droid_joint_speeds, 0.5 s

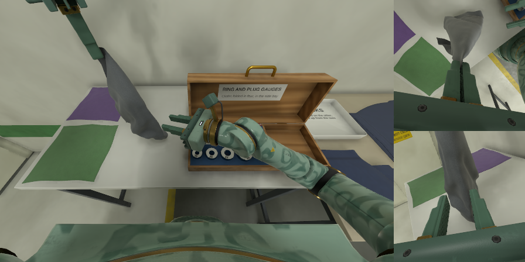R joints 42 26 -57 132 -163 53 4, 394 79 177, 39 89 -23, 91 -41 -2, 30. L joints 136 42 -99 98 -107 130 -45, 440 211 355, 0 1 -100, -82 -57 0, 2. Torso joints 313. Base. Head 0 54. Camera 149 0 479, 58 0 -81, 0 -100 0

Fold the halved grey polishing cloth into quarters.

[0.00, 0.00, 0.00, 0.00, 0.00, 0.00, 0.00, 0.72, -0.09, 0.01, 0.13, 0.00, -0.12, 0.11, 1.49, 1.00, 0.000, 0.000, 0.000, 0.000, 0.00, 0.00]
